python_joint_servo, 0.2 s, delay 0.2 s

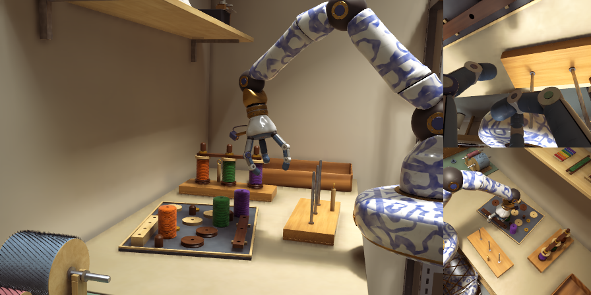R joints 7 35 -14 96 14 69 110, 464 -97 954, -26 20 -95, -72 -69 5, 55, tips 0 -34 146, -18 -10 115, -45 26 147. Torso joints 552. Base. Camera 258 1121 1189, 27 -95 -14, -96 -27 2
arm.servo_j([0.130, 0.606, -0.236, 1.671, 0.249, 1.209, 1.914])
arm.gripper.move(0.055)
arm.move_thumb(0.000, -0.034, 0.146)
arm.move_index(-0.018, -0.010, 0.115)
arm.move_middle(-0.045, 0.026, 0.147)
torso.move(0.552)
base.move(0.000, 0.000, 0.000)

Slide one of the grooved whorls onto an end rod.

arm.servo_j([0.113, 0.856, -0.136, 1.309, 0.323, 1.363, 1.881])
arm.gripper.move(0.056)
arm.move_thumb(0.000, -0.036, 0.146)
arm.move_index(-0.018, -0.010, 0.112)
